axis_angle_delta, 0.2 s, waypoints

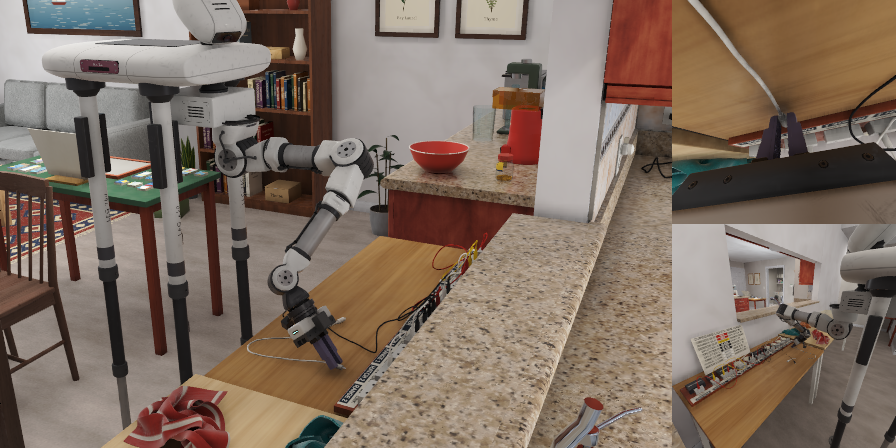R 692 -305 746, 63 -7 -78, 10 100 -1, 11. Base. Camera 1321 -1523 1564, -43 84 -33, 89 45 -1

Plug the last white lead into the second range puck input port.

position: 0.2 -0.2 1.6; rotation: -0.69 0.02 0.72 9.4; gripper: 0.0
base: 0.0 0.0 0.0
